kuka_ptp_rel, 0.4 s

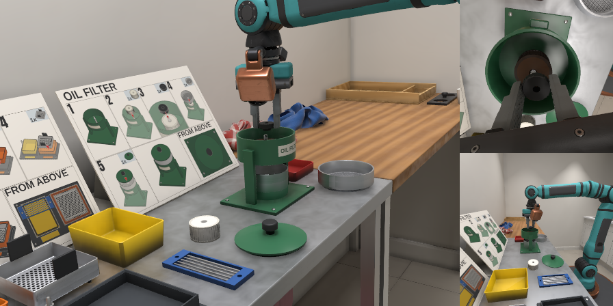R joints 5 -12 108 0 83 -115, 536 -45 169, 0 0 -100, -94 -34 0, 32. Camera -23 837 401, 58 -77 -27, -81 -58 -6

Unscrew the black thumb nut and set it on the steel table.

PTP_REL {A1 -2.26, A2 -7.01, A3 4.75, A4 -0.05, A5 2.25, A6 11.85}
GRIP(0.0)
